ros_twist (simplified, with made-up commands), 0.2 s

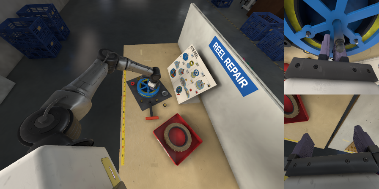R 400 -340 361, 0 0 -100, 0 -100 0, 94. L 554 359 57, 0 0 -100, 94 35 0, 12. Head 52 60. Camera 200 53 741, 30 39 -87, 79 -61 0

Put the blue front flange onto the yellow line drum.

right_twist: {linear: {x: 0.000, y: 0.000, z: 0.000}, angular: {x: 0.00, y: 0.00, z: 0.00}}
right_gripper: {position: 0.094}
left_twist: {linear: {x: 0.000, y: -0.002, z: -0.005}, angular: {x: 0.00, y: 0.00, z: 0.00}}
left_gripper: {position: 0.039}
head: {pan: 0.00, tilt: 0.00}
